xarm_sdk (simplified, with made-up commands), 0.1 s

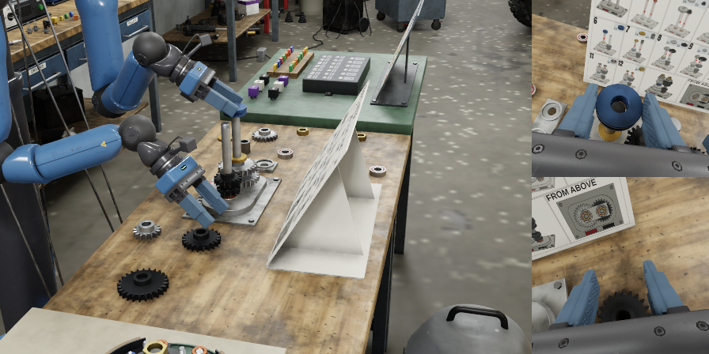R 505 -184 81, 73 -10 -68, -13 -99 0, 54. L 474 65 225, 82 11 -56, 13 -99 0, 53. Base. Camera 941 -1332 734, -25 87 -43, 96 26 -2
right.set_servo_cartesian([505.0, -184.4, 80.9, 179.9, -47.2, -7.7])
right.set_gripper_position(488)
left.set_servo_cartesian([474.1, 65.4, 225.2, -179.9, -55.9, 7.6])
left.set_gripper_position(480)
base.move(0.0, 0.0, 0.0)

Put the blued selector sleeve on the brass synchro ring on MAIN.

right.set_servo_cartesian([504.9, -184.4, 80.9, 179.9, -47.2, -7.7])
left.set_servo_cartesian([473.1, 65.3, 213.9, -180.1, -55.7, 7.6])
left.set_gripper_position(390)
base.move(-0.1, -0.1, 0.0)
